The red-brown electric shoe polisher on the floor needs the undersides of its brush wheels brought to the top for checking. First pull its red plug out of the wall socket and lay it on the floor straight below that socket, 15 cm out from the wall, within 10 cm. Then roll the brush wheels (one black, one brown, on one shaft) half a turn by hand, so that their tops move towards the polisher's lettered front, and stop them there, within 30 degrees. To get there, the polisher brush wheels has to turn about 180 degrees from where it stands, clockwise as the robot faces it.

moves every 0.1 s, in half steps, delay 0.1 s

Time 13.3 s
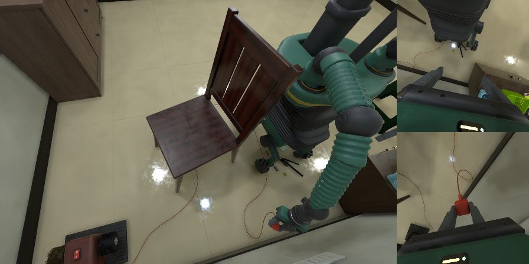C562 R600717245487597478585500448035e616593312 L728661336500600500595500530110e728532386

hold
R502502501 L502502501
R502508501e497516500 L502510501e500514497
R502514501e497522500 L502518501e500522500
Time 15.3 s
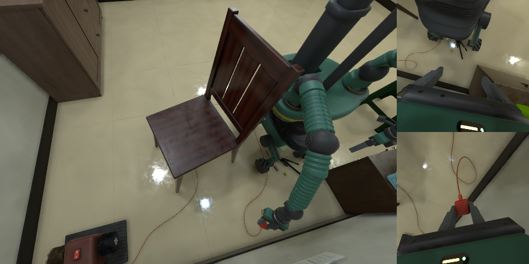C562 R600754245487597478585500448035e616630312 L728698337500600500595500530110e728568385

R502540501e500546500 L500540500e500544497
R500536500e500544500 L500538500e500542500
R500538500e500544500 L502540501e501544498
R502538501e500544500 L502540501e501544498
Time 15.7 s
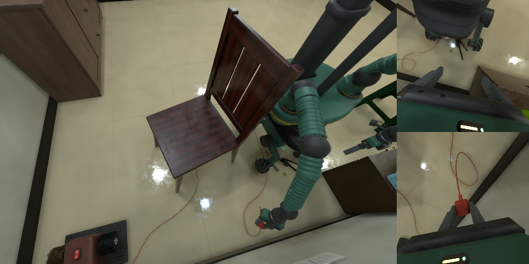C562 R600764245487597478585500448035e616639312 L728708336500600500595500530110e728577385

R500540503e500546500 L500542503e500544497
R500538500e500544500 L500540503e500542497
R500536500e500544500 L502538501e500542497
R502534501e500542500 L500536500e500542500
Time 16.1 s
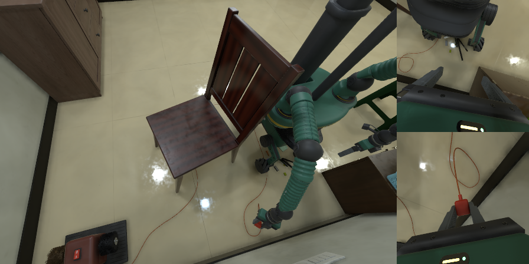C562 R600773245487597478585500448035e616648312 L728717337500600500595500530110e728586385

R500538503e500544500 L500540500e500544497
R499538502e500546500 L502540501e500544497
R500536500e500544500 L502538501e500542500
R500536500e500544500 L500538503e500542500
